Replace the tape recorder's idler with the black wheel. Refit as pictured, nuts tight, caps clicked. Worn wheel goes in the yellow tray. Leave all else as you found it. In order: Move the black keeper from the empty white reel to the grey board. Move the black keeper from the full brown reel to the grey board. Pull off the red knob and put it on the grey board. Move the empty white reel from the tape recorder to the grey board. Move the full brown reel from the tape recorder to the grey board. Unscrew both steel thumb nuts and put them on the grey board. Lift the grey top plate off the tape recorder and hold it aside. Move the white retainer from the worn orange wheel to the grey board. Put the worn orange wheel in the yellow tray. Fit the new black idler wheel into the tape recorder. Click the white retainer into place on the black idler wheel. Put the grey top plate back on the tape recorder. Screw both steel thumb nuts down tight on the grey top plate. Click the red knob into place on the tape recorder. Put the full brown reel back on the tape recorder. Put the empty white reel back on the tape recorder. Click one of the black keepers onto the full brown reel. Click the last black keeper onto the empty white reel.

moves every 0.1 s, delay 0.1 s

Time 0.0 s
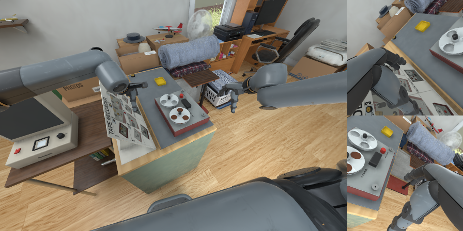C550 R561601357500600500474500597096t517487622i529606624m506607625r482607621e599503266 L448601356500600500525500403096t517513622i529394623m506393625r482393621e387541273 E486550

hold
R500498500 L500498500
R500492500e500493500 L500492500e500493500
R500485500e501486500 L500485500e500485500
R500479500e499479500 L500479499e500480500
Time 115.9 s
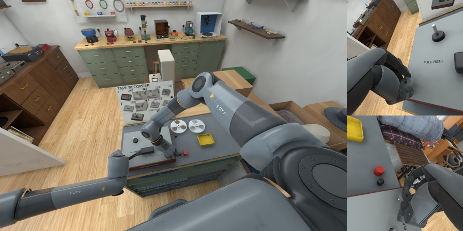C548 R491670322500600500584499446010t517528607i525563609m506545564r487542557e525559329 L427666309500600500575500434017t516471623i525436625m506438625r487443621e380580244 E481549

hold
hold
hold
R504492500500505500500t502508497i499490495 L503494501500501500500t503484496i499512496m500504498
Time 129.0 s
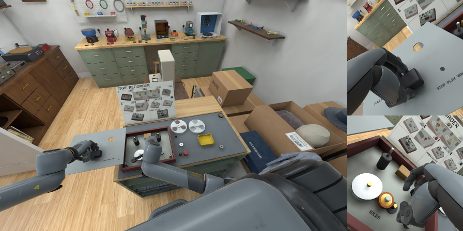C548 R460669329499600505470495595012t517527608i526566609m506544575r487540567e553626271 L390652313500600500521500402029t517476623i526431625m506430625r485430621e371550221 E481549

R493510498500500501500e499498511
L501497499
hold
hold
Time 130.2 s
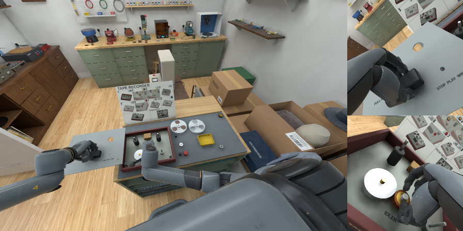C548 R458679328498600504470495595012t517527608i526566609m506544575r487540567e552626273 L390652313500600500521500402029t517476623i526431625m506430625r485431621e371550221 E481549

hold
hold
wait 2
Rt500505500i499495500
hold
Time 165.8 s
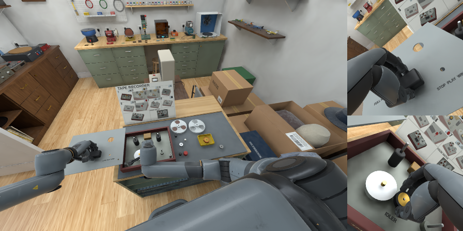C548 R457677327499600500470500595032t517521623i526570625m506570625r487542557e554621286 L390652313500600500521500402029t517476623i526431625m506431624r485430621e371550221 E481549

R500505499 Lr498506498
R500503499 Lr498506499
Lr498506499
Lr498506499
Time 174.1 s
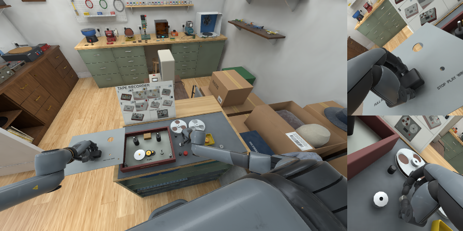C548 R518684356499600500469499595001t517533608i525556609m506544572r487541564e594606282 L390652313500600500521500402029t518476623i526431625m506431624r485431621e371550221 E481549

R492478496m500500497r500500497 Lr498506499
R484473492t502509496m500500497r500500497 Lr498506499
R473472488e495500508 Lr498507498
R465475484m500500497r500500497 Lt506451474r498507498
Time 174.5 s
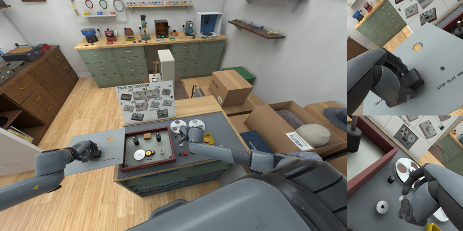C548 R510674353499600500470499595001t517533608i525556610m506544568r487541560e594605284 L390652313500600500521500402029t518476623i526431625m506431624r485431621e371550221 E481549

R460479482 Lr498507498
R458484481 Lr498506498
R457486481m500500497r500501498 Lr498506498
R457489480e470515508 Lr498507498
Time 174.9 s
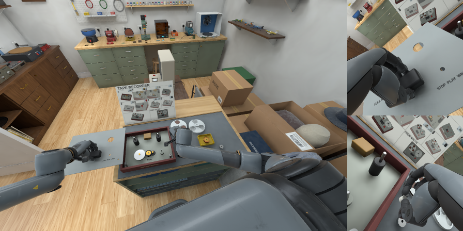C548 R492666345499600500470499595001t517533608i525556610m506544566r487541558e584611286 L390652313500600500521500402029t517476623i525431625m506431624r485431621e371550221 E481549

R457492479e468513508 Lr498506498
R457496480i499492495m500501499r500501499 Lr498506498
R456499480500499500500 Lr498506498
R457503480 Lr498506499
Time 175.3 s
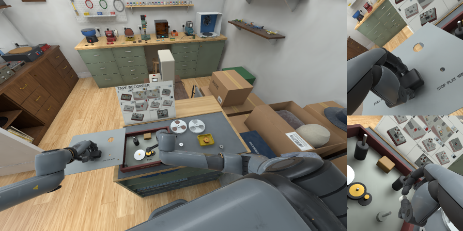C548 R473664335499600500469500595001t517533608i525556609m506545563r486542556e569617288 L390652313500600500521500402029t517476623i525431625m506431624r485430621e371550221 E481549

R460510481e464509501 Lr498506499
R467515484e470506500 Lr498506499
R479518490e480504498 Lr498506498
R491516495 Lr498507498
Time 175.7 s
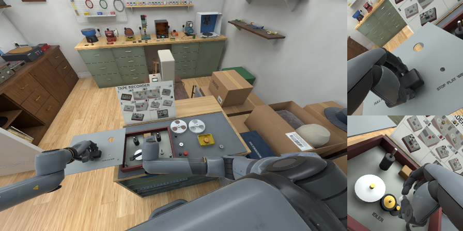C548 R459670329500600500469500595001t517533608i525556609m506545563r486542556e556620288 L390652313500600500521500402029t516476623i525431625m506431624r485430621e371550221 E481549

R498509498 Lr498506498
Lr498506499
Lr498506499
Lr498506499
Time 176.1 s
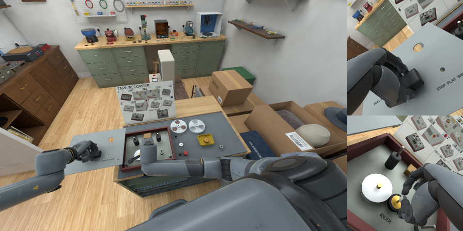C548 R457673328499600500469500595001t517533608i525556609m506545563r486542556e555621287 L390652313500600500521500402029t516476623i525431625m506431624r485430621e371550221 E481549

R499500500 Lr498507498
R495501500 Lr498507498
R493503501 Lr498507498
R496505501 Lt508451474r498506499
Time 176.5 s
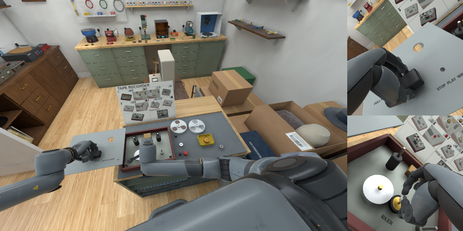C548 R456674329499600500469500595001t517533608i525556609m506545563r486542556e553621288 L390652313500600500521500402029t516476623i525431625m506431624r485430621e371550221 E481549

R500507500 Lr498506499
R501507499 Lr498506499
R501506499 Lr498507498
Lr498507498
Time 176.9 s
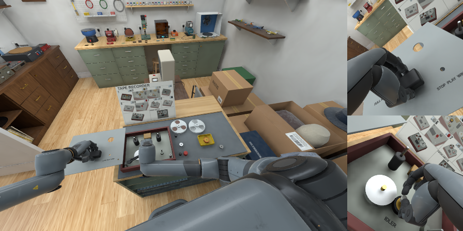C548 R455676329499600500469499595001t517533607i525557610m506545563r486542556e552621287 L390652313500600500521500402029t517476623i526431625m506431624r485430621e371550221 E481549

Lr498507498
Lr498506498
Lr498506499
R503503500i499489493 Lr498506499
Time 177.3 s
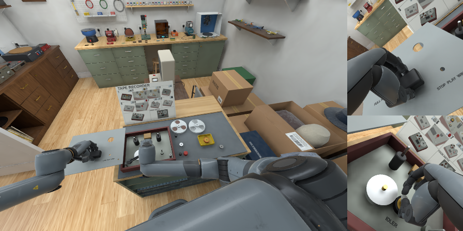C548 R455676329499600500469500595001t518533607i525557610m506545563r486542556e552621287 L390652313500600500521500402029t517476623i526431625m506431624r485431621e371550221 E481549

R503505500 Lr498506499
R503507500 Lr498507498
R503508501t501509497 Lr498507498
R504508501 Lr498507498
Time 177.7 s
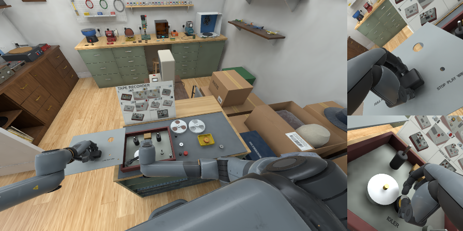C548 R455678329499600500469499595002t517533607i525556609m506545563r486542556e552621287 L390652313500600500521500402029t517476623i526431625m506431624r485431621e371550221 E481549

R504509501 Lr498506498
R504509501 Lr498506498
L500498501r498506498
Lr498506499
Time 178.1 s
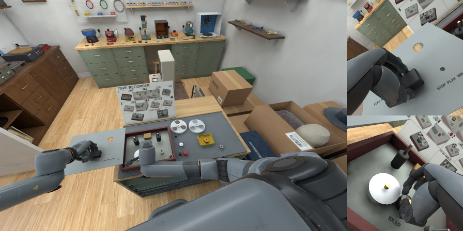C548 R454679329498600500469499595002t517532607i525556608m506545563r486542556e552621287 L390652313500600500521500402029t517476623i526431625m506431624r485431621e371550221 E481549

R505502502 Lr498506499
R505500502 Lr498506499
R504498501 Lr498506498
R504497501 Lr498506498
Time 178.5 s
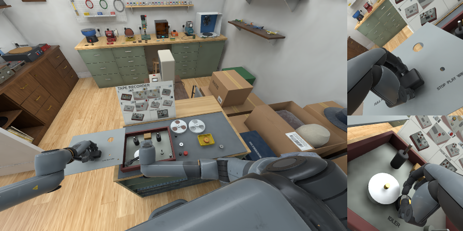C548 R455678328499600500469500595002t518533608i525556609m506545563r486542556e552621287 L390652313500600500521500402029t517476623i526431625m506431624r485431621e371550221 E481549

Lr498506498
Lr498506499
Lr498506499
Lr498506499
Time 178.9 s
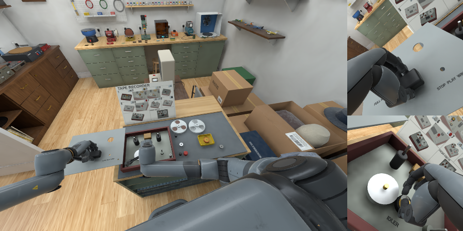C548 R455677329499600500469500595001t518533608i525556609m506545563r486542556e552621287 L390652313500600500521500402029t517476623i526431625m506431624r485431621e371550221 E481549

R503501501 Lr498506498
R503503501 Lr498506498
R503505501 Lr498506498
R503507501 Lr498506499
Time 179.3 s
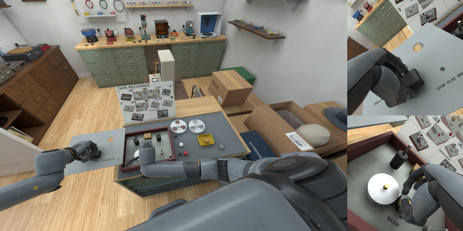C548 R455678329499600500469499595001t518533608i525556609m506545563r486542556e552621287 L390652313500600500521500402029t517476623i526431625m506431624r485431621e371550221 E481549

R504508501 Lr498506499
R504509501 Lr498506499
R504510501 Lr498506498
R505509502 Lr498506498
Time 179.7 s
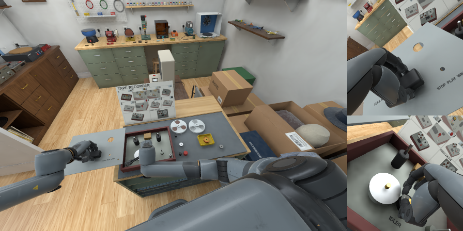C548 R454679329498600500469499595001t517533607i525555608m506545563r486542556e551622287 L390652313500600500521500402029t517476623i526431625m506431624r485431621e371550221 E481549

R505506501 Lr498506498
R505502501e502499503 Lr498506499
R505499502 Lr498506499
R504497501 Lr498506499
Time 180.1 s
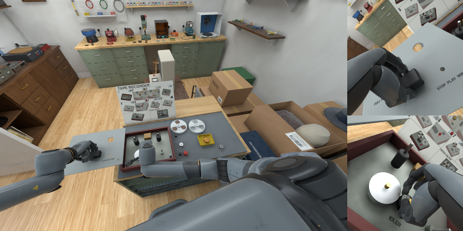C548 R455679328499600500469500595001t517533608i525555609m506545563r486542556e552621287 L390652313500600500521500402029t517476623i526431625m506431624r485431621e371550221 E481549

R504496501 Lr498506498
Lr498506498
Lr498506498
R503499501 Lr498506499
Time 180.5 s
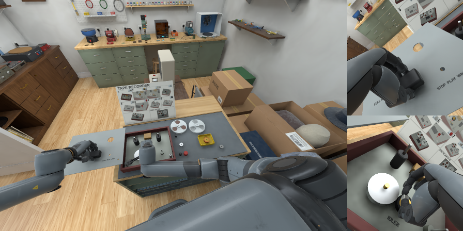C548 R455678329499600500469500595001t517533608i525556609m506545563r486542556e552621287 L390652313500600500521500402029t517476623i526431625m506431624r485431621e371550221 E481549

Lr498506499
Rt501506498i500494497 Lr498506499
Rt500501500i500499500 Lr498506499
R503499501t500499500i500501500 Lr498506498
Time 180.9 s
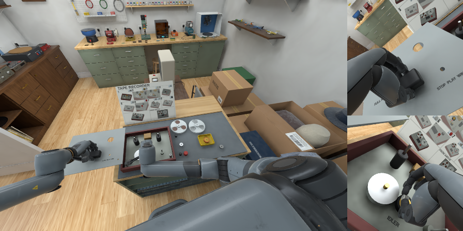C548 R455678328499600500469500595002t517532608i525556609m506545563r486542556e552621287 L390652313500600500521500402029t517476623i526431625m506431624r485431621e371550221 E481549

R503499501t500498500i500502500 Lr498506498
R503496501t500498500i500503500 Lr498507498
R502488500t500496500i500506500m500500502r500499502 Lr498506499
R502485498t500494500i501508500m500499506r500499505 Lr498506499
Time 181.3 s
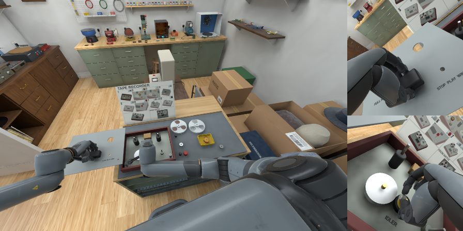C548 R455675329499600500469500595006t517530608i525559609m506545564r486542556e553621287 L390652313500600500521500402029t517476623i526431625m506431624r485431621e371550220 E481549

R505492496t500497500m500498507r500499505 Lr498506499
R506500495m500499507r500499505 Lr498506498
Rm500500506r500499505 Lr498506498
Rr500499505 Lr498506498
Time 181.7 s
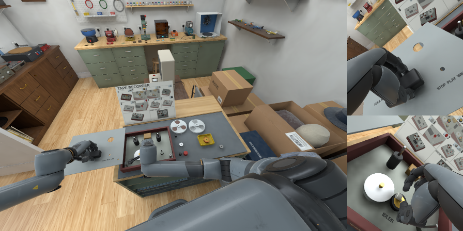C548 R457674327499600500469500595011t517527608i526565609m506543572r487541563e555621287 L390652313500600500521500402029t517476623i526431625m506431624r485431621e371550221 E481549

Lr498506499
Lt508451474r498506499
R502499498m500500501r500500501 Lr498506499
R507497493 Lr498506498
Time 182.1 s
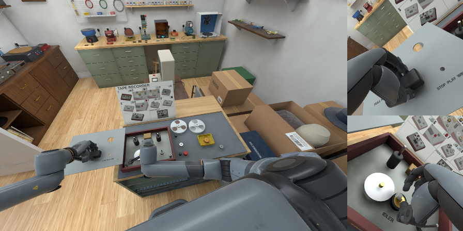C548 R457674327499600500469500595011t517527608i526565609m506544574r487540566e555621286 L390652313500600500521500402029t517476623i526431625m506431624r485431621e371550220 E481549

R511498490 Lr498506498
R509502492 Lr498506499
R506506495 Lr498505499
R503507498 Lr498505499
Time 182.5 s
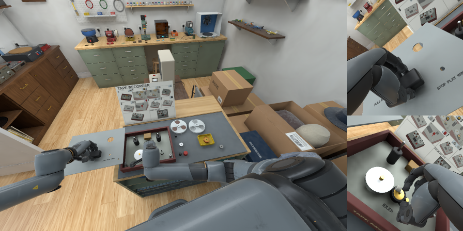C548 R461675324499600500469500595011t517527608i526565609m506544575r487540567e558622284 L390652313500600500521500402029t518476623i526431625m506431624r485431621e371550221 E481549

R501507500 Lr498506498
R500506500 Lr498506498
R500506499e499499503 Lr498506499
R501505499 Lr498505499
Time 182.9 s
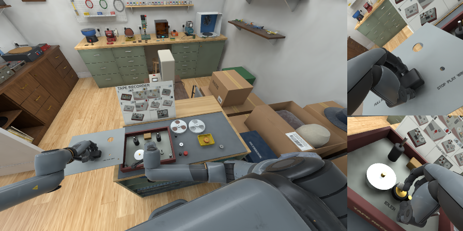C548 R461677324499600500469500595011t517527608i526565609m506544575r487540567e558622284 L390652313500600500521500402029t518476623i526431625m506431624r485431621e371550221 E481549

R501504499t500500499 Lr498505499
R501504499 Lr498506498
R501502499i500501501 Lt507451475r498506498
R501498499 Lr498506499
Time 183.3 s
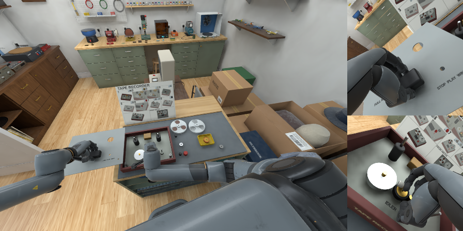C548 R461678324499600500469499595011t517527607i526565608m506544575r487540567e558622285 L390652313500600500521500402029t518476623i526431625m506431624r485431621e371550221 E481549

R501493499i500502501 Lr498505499
R501488500 Lr498506499
R501488499i500501500 Lr498506498
Ri500499500 Lr498506498
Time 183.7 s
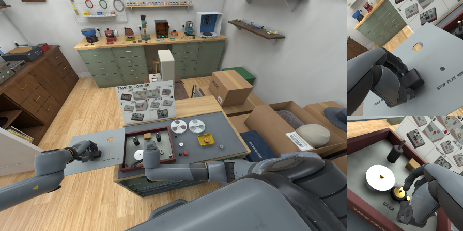C548 R461674324499600500469500595012t517527607i526567609m506544575r487540567e559621285 L390652313500600500521500402029t517476623i526431625m506431624r485431621e371550221 E481549

Lr498506498
Lr498506499
R500499500 Lr498505499
Lr498505499
R500500500 Lr498506499
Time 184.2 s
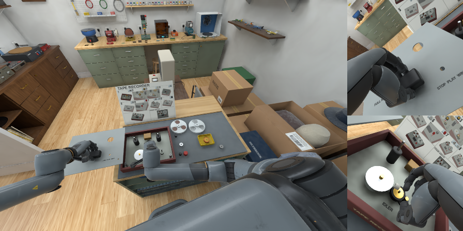C548 R461674324499600500469500595011t517527607i526566609m506544575r487540567e559621285 L390652313500600500521500402029t517476623i526431625m506431624r485431621e371550220 E481549

R500504500 Lr498506499
R501509500 Lr498506498
R501511499 Lr498507498
R500510499 Lr498506498
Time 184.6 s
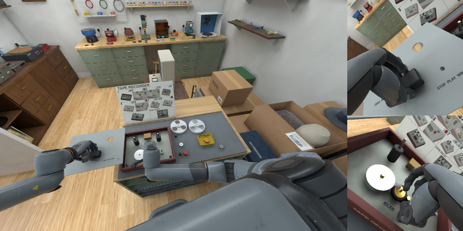C548 R461677324499600500469500595011t517527607i526565609m506544575r487540567e558622284 L390652313500600500521500402029t517476623i526431625m506431624r485431621e371550221 E481549

R500508499 Lr498506499
R501508499 Lr498506499
R501508498 Lr498506499
R502507498499500499500i500502502 Lr498506498
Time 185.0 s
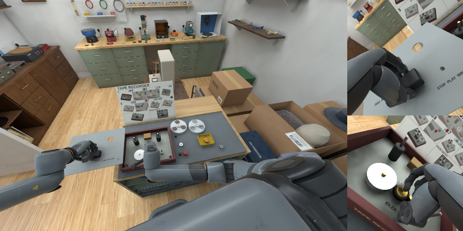C548 R460678325498600501469498595011t517527607i526564607m506544575r487540567e558622284 L390652313500600500521500402029t517476623i526431625m506431624r485431621e371550221 E481549

R502502498i500503503 Lr498507498
R502496498 Lr498506498
R501489499i500502503 Lr498506499
R501484500e501498505 Lr498506499
